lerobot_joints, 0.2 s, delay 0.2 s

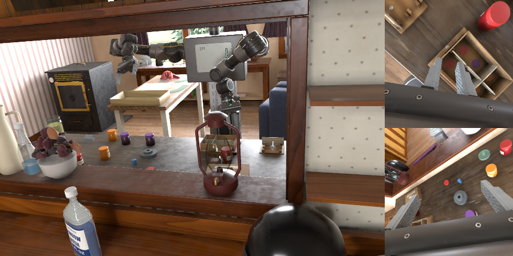R joints 42 98 -15 143 -60 -11 -20, 446 -428 391, 80 14 -58, -12 -91 -39, 110. L joints 103 2 -125 121 -73 -19 56, 462 135 117, 35 19 -92, 48 -88 0, 26. Torso joints 869. Camera 2031 355 753, -89 -25 -37, -23 97 -10
{"right_j1.pos": 42.2, "right_j2.pos": 97.7, "right_j3.pos": -15.2, "right_j4.pos": 142.6, "right_j5.pos": -60.5, "right_j6.pos": -10.7, "right_j7.pos": -19.7, "right_grip.pos": 100, "left_j1.pos": 103.0, "left_j2.pos": 2.1, "left_j3.pos": -125.2, "left_j4.pos": 121.2, "left_j5.pos": -72.8, "left_j6.pos": -19.2, "left_j7.pos": 56.1, "left_grip.pos": 24, "t1.pos": 868.6}

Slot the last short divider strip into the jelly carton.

{"right_j1.pos": 42.2, "right_j2.pos": 97.7, "right_j3.pos": -15.3, "right_j4.pos": 142.6, "right_j5.pos": -60.4, "right_j6.pos": -10.7, "right_j7.pos": -19.7, "right_grip.pos": 100, "left_j1.pos": 102.8, "left_j2.pos": 7.7, "left_j3.pos": -126.8, "left_j4.pos": 121.2, "left_j5.pos": -74.9, "left_j6.pos": -15.2, "left_j7.pos": 68.9, "left_grip.pos": 24, "t1.pos": 868.7}
